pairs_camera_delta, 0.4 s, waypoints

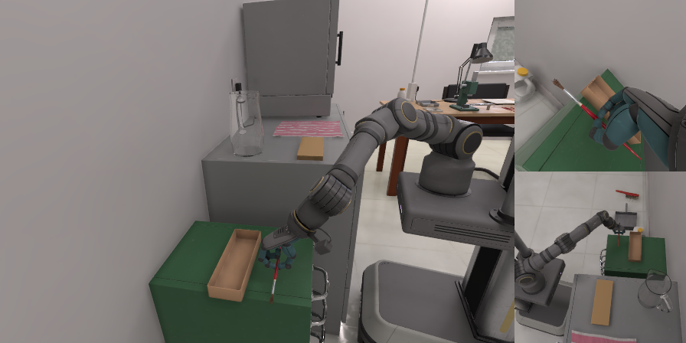R 43 219 589, 5 92 40, -98 -4 21, 0, tips 14 31 90, 16 45 92, 5 37 55. Camera 500, -5 -92 -40

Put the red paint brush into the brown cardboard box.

position x=-91 y=-27 z=+61 rotation rx=-10.1 ry=-2.0 rz=+8.2 thumb thumb_x=+0 thumb_y=+3 thumb_z=-1 index index_x=+1 index_y=-2 index_z=-2 middle middle_x=+0 middle_y=+0 middle_z=+0
